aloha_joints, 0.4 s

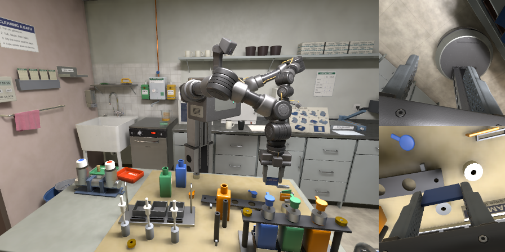R joints 102 24 -125 83 -61 15 17, 595 -253 145, 0 1 -100, 74 67 1, 49. L joints 123 35 -119 135 -65 12 -4, 398 237 262, 0 0 -100, -18 -98 0, 60. Torso joints 836. Base. Camera 901 -960 553, -74 63 -25, 65 76 0
[2.143, 0.608, -2.080, 2.357, -1.129, 0.214, -0.076, 0.55, 1.782, 0.418, -2.186, 1.442, -1.057, 0.259, 0.299, 0.44, 0.836, 0.000, 0.000, 0.000]

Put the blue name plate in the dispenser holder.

[2.146, 0.608, -2.079, 2.358, -1.130, 0.218, -0.075, 0.55, 1.872, 0.654, -2.206, 1.468, -1.142, 0.285, 0.040, 0.35, 0.835, 0.000, 0.000, 0.000]
